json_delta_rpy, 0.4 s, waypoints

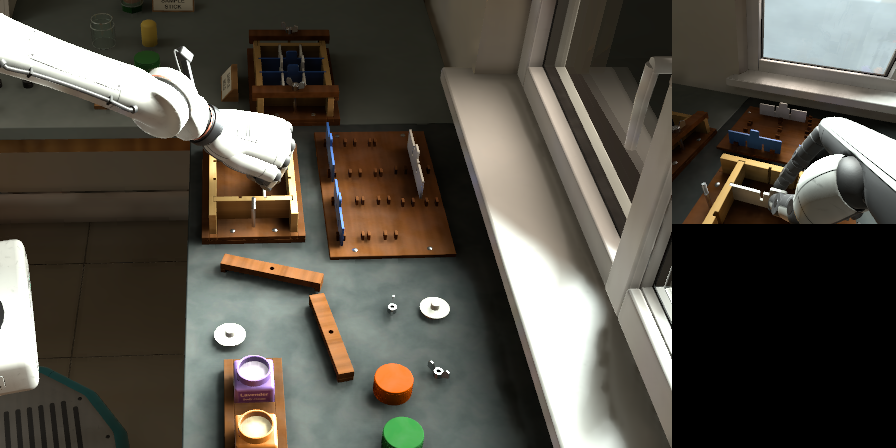R 600 122 63, 16 45 -88, 96 -29 2, 0, tips 22 55 177, 24 79 178, 9 64 89, -14 61 79, -31 59 72. Base. Camera 273 -1226 1131, 25 72 -65, 96 -28 5

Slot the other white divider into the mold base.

{"arm": {"position": {"x": 0.0, "y": 0.0, "z": 0.1}, "grip": 0.03, "thumb": {"thumb_x": 0.0, "thumb_y": -5.4, "thumb_z": 0.0}, "index": {"index_x": -1.2, "index_y": 4.4, "index_z": 0.0}, "middle": {"middle_x": 0.1, "middle_y": -1.4, "middle_z": 7.2}, "ring": {"ring_x": 0.1, "ring_y": -3.0, "ring_z": 6.7}, "little": {"little_x": 0.9, "little_y": -3.2, "little_z": 7.3}}, "base": {"forward": 0.2, "left": 0.0, "turn_left": 0.0}}
